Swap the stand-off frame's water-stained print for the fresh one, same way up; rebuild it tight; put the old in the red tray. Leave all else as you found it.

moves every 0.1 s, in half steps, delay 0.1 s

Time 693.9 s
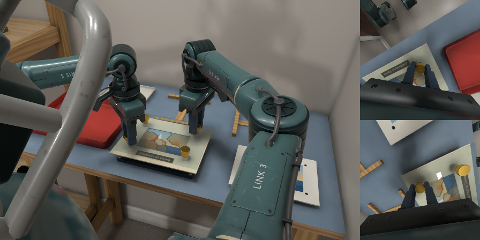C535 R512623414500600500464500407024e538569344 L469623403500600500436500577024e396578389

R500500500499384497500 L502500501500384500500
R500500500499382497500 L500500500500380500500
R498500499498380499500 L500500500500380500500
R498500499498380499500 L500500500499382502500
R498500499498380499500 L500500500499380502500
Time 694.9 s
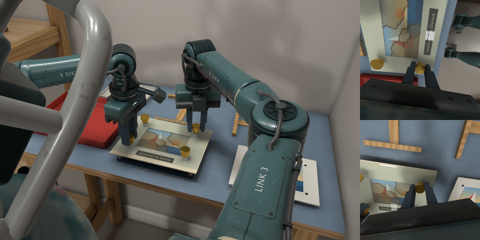C535 R512623414500600500596500529024e538571344 L469623403500600500479500402024e396578389

R498500499498382499500 L502500501499382502500
R498500499498380499500 L502500501500380500500
R498500499498380499500 L502500501500380500500
R498500499498380499500 L500500500500380500500
R498500499498380499500 L500500500499380502500
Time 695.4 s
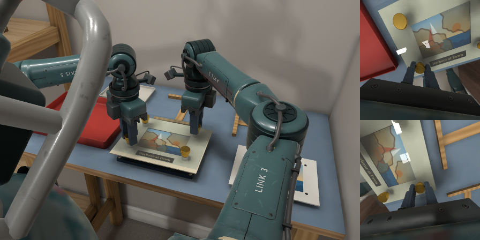C535 R512623414501600500516500599024e538572344 L469623403500600500579499438024e396578389

R498500499498382499500 L500500500499382502500
R498500499498380499500 L502500501499382502500
R498500499498380499500 L502500501499382502500e498494499
R498500499498380499500 L500500500501380503500
R498500499498382499500 L500500500502382501500
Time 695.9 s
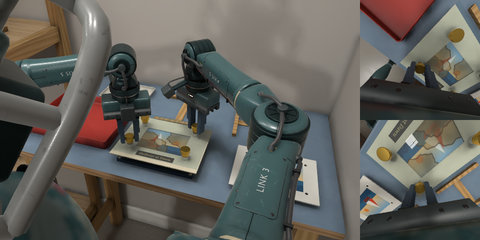C535 R512623414500600501418500557024e539572344 L469623403500600500590500544024e396577389

R498500499496382499500 L500500500500382500500
R498500499496400499508 L502500501498400499510
R498500499498446499500 L502500501500444500508
hold
R502500501500498500500
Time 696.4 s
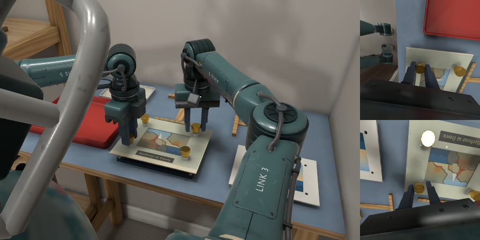C535 R511623414500600500400500492032e538572344 L469623403500600500541500591024e396577389

hold
hold
hold
hold
R500500500500520500500 L498500499500518500500
R500500500500564500500 L498500499500564500500
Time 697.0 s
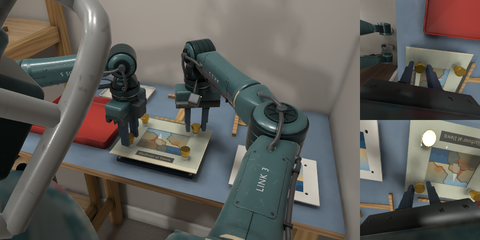C535 R512623414500600500400500494032e538572344 L470623404500600500543500590032e396577389

R500500500502602501500 L500500500500604500500
R500500500502618501500 L500500500500618500500
R500500500502618501500 L500500500500618500500
R500500500502618501500 L500500500500618500500
R500500500502620501500 L500500500501620498500
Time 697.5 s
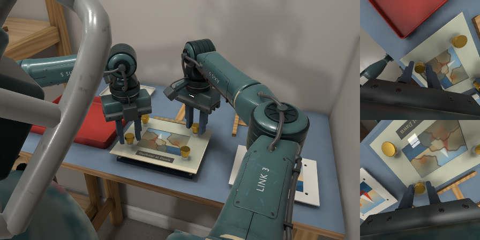C535 R511623414500600501438500579032e538572344 L470623403500600500599500516032e397577389

R500500500502620501500 L500500500501618498500
R500500500501618503500 L500500500500618500500
R500500500501618503500 L500500500500620500500
R500500500502620501500 L500500500500620500500
R498500499502620501500 L500502500501618498500
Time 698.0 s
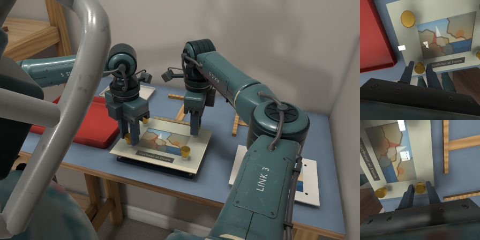C535 R512623414500600500534500594032e539572344 L470623403500600500566500425032e397577389

R500500500502620501500 L500502500501618498500
R502500501501618503500 L500500500500618500500
R500500500501618503500e497490501 L500498500500620500500
R500500500502618501500 L500500500500618500500
R500500500500620500500 L499500502501618498500
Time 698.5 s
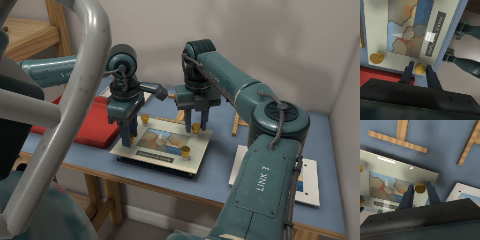C535 R512623414500600501600500499032e538570344 L470623403500600500451500413032e397578389

R500500500502618501500 L500498500499620497500
R500502500502618501500 L500500500500620500500
R500500500501620503500 L500502500500620500500
R500500500501620503500 L500502500500620500500
R500500500500620500500 L500500500501618498500
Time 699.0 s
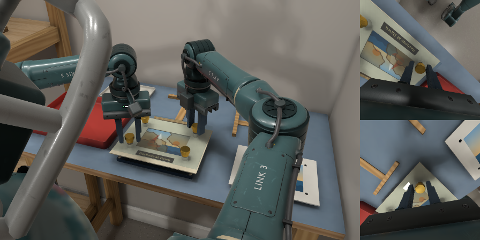C535 R512623414500600501553501415032e538570344 L470623404500600500400500495032e397578389

R500500500500620500500 L500500500501618498500
R500500500502618501500 L500500500500618500500
R500500500502600501489 L500500500500602500489
R501500498500552500500 L500500500500554500500
R500500500500516500500 L500500500
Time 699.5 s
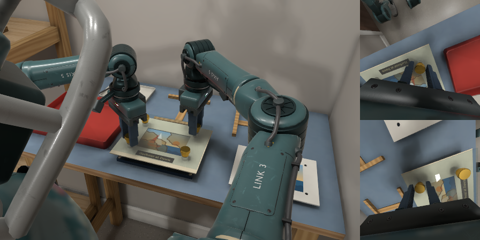C535 R512623414500600501447501415024e538569344 L470623403500600500451500587026e396579389

hold
R500500500500482500500 L500500500500482500500
R500500500500436500500 L500500500500436500500e498494499
R500500500498398499500 L500500500500396500500
R500500500498382499500 L500500500499382502500
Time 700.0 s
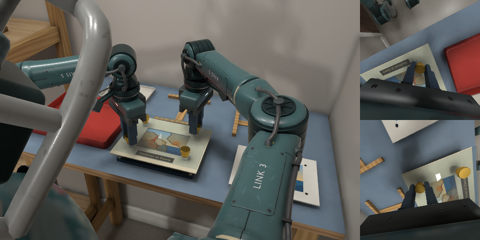C535 R512623414500600501474501403024e538569344 L470623404500600500428500569024e396578389

R500500500498382499500 L500500500499382502500
R500500500498382499500 L500500500499382502500
R500500500499380497500 L500500500500382500500
R500500500499380497500 L500500500500382500500
R500500500498382499500 L500500500499380502500
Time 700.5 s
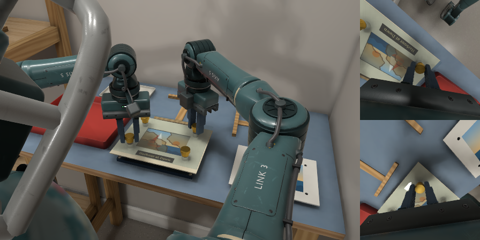C535 R512623414500600501575500434024e538570344 L469623404501600500406500466024e396578389

R499500502498382499500 L500500500499380502500
R499500502498380499500 L502500501499380502500
R497500501498380499500 L502500501499382502500
R497500501500380500500e499502502 L502500501500382500500e500492500
R497500501500380500500 L502500501500380500500
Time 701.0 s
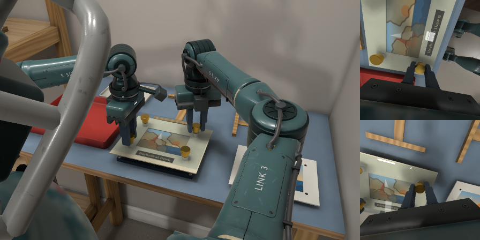C535 R512623414500600500592500539024e538571344 L469623403500600500490500401024e396578389

R497500501498382499500 L502500501500380500500
R497500501498380499500 L502500501500380500500
R496500501500382500500 L502500501500382500500
R496500501500380500500 L502500501499380502500
R496500499498380499500 L501498503499382502500
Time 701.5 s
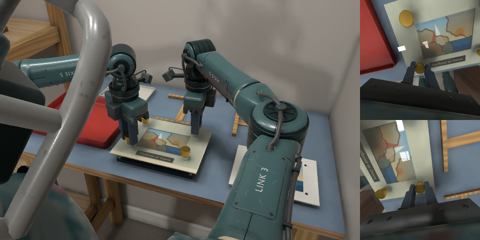C535 R512623414500600501505499600024e539572344 L469623403500600500585499448024e396577389

R496498499498380499500 L501498503500382500500
R496498499496380499500 L501496503502380501500
R496496499496382499500 L499496502501382503500
R498496499498380499500 L499496502499380502500
R498496499498380499500 L500496500500380500500
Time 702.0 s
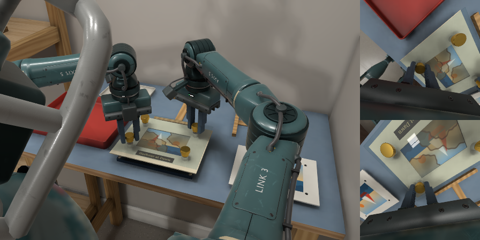C535 R512622415501600500412500548024e538572344 L470622403500600500584500554024e396577389

R498496499498400499500 L500496500500400500500
R498498499498446499500 L500498500500446500500
R500500500500484500500 L500498500
R501500498 L500498500500498500500
hold
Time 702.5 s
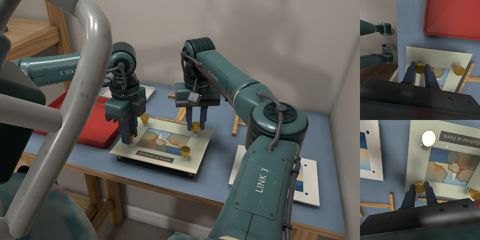C535 R512622415500600501400501492024e538572344 L470622404501600500541500591024e396576389

hold
R500488500 L500488500
R501476498500504500500 L498478499500508500500
R505480497500530500500 L496482501500546500500
R511494498499558502500 L491494503500588500500
